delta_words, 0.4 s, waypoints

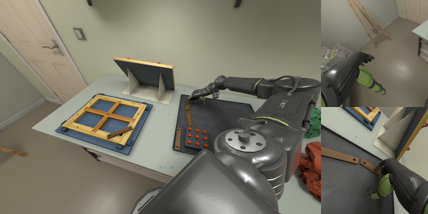R 244 525 549, 0 100 0, -91 0 40, 42, tips 15 7 120, 15 84 120, 6 43 74, -10 40 66, -22 39 60. L -524 126 -142, 0 100 0, 96 0 -29, 96, tips 15 12 123, 21 -106 124, 4 -106 125, -13 -107 122, -28 -104 102. Base. Head -38 45. Camera 548, 0 71 71, 100 0 0

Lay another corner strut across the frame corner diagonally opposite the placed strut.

R left 30 up 13 away 15 tipaway 0 close 21t502517486i501490488m500500500r500500499l500500499 L right 0 B500500500
